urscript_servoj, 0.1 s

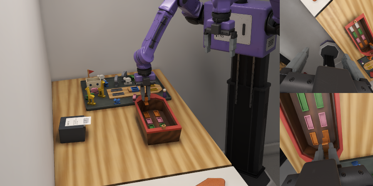R joints 126 -11 -7 89 32 -45 -49, 547 -231 934, 0 1 -100, 76 -66 0, 15. L joints 146 0 13 64 23 -100 42, 585 175 1246, 0 0 -100, 0 -100 0, 94. Torso joints 828. Base. Camera 1914 874 1739, -70 -59 -41, -62 78 -4
servoj([2.1917, -0.1848, -0.1298, 1.5496, 0.5584, -0.7872, -0.8572]) # right
rq_move(214) # right
servoj([2.5467, 0.0014, 0.2282, 1.1156, 0.4045, -1.7367, 0.7397]) # left
rq_move(0) # left
set_torso([0.828])
set_base([0.000, 0.000, 0.0000])

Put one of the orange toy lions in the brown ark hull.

servoj([2.0854, -0.1752, -0.1298, 1.4996, 0.5440, -0.7176, -0.8774]) # right
rq_move(254) # right
servoj([2.5458, 0.0008, 0.2283, 1.1144, 0.4049, -1.7376, 0.7403]) # left
set_base([0.000, 0.000, -0.0005])
